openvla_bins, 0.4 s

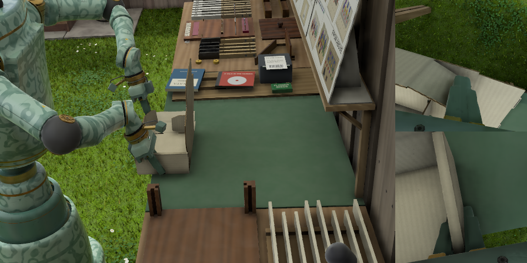R -108 110 1667, 49 76 43, -4 51 -86, 9. L -164 -54 1904, 30 89 33, 9 -37 92, 0. Base. Camera 1759, -7 -86 -51

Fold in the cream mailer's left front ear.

128 128 128 128 128 128 16 154 144 96 121 127 138 0 128 128 128
